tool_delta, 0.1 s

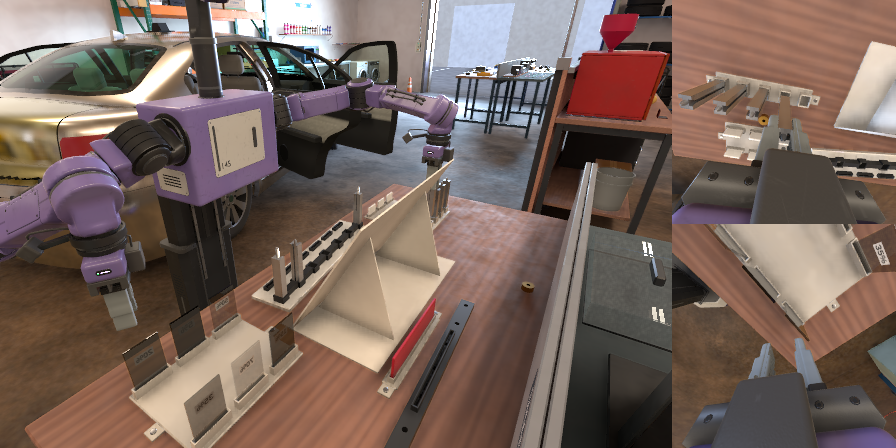R -338 388 458, 0 100 0, 43 0 -90, 30. L 288 387 1033, 0 100 0, -56 0 -83, 17. Base. Camera 537, 0 45 89, 100 1 0

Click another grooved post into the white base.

R500500500 L485515468500500500483 B500500500
